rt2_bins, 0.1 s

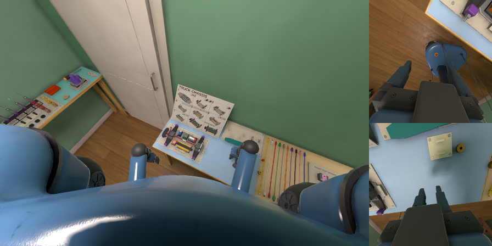R 328 -291 914, 0 1 -100, -34 -94 -1, 29. L 255 250 904, 0 0 -100, 0 -100 0, 94. Base. Camera 96 8 1727, 49 5 -87, 11 -99 0

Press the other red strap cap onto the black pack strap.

0 132 107 128 128 128 128 177 128 128 128 128 128 128 0 128 128 128
